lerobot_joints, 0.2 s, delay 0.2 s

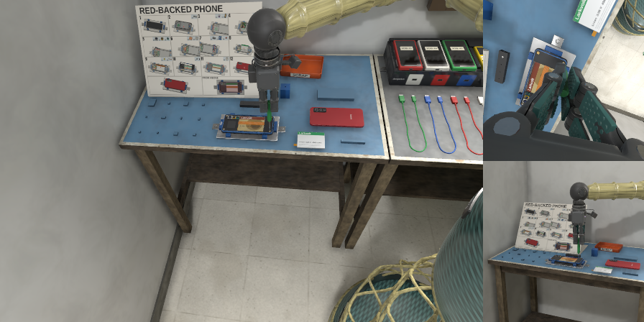R joints 90 35 90 106 90 90 -151, 709 -55 958, 0 -1 -100, -67 75 0, 6. Torso joints 644. Base. Camera 271 425 1585, 46 -37 -81, -72 -69 -9
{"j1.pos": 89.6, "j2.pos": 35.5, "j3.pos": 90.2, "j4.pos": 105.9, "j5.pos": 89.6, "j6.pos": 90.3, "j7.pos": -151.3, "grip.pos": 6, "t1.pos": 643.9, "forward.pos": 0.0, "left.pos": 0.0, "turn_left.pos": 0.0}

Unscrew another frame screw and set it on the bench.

{"j1.pos": 89.4, "j2.pos": 35.6, "j3.pos": 90.3, "j4.pos": 106.0, "j5.pos": 89.5, "j6.pos": 90.4, "j7.pos": -147.8, "grip.pos": 0, "t1.pos": 649.2, "forward.pos": 0.0, "left.pos": 0.0, "turn_left.pos": 0.0}
